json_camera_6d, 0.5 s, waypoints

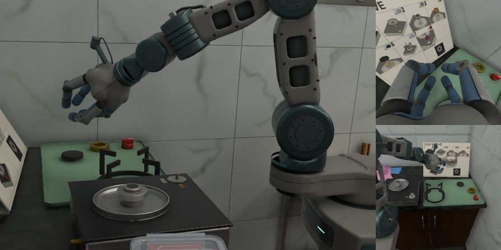R -258 -40 1141, -75 42 51, 66 48 57, 26, tips 0 -23 158, 23 0 158, 0 22 158, -22 0 157. Base. Camera 453, 5 -97 -26
{"arm": {"position": [-0.258, -0.040, 1.141], "rotation": [0.003, -0.769, 0.639, 0.664, 0.480, 0.574], "gripper": 0.026, "thumb": [0.000, -0.023, 0.158], "index": [0.023, 0.000, 0.158], "middle": [0.000, 0.022, 0.158], "ring": [-0.022, 0.000, 0.157]}, "base": [0.000, 0.000, 0.000]}

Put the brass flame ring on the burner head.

{"arm": {"position": [-0.271, -0.055, 1.333], "rotation": [0.377, -0.727, 0.574, 0.790, 0.576, 0.210], "gripper": 0.027, "thumb": [0.000, -0.023, 0.158], "index": [0.022, 0.000, 0.158], "middle": [0.000, 0.022, 0.158], "ring": [-0.022, 0.000, 0.158]}, "base": [0.000, 0.000, 0.000]}
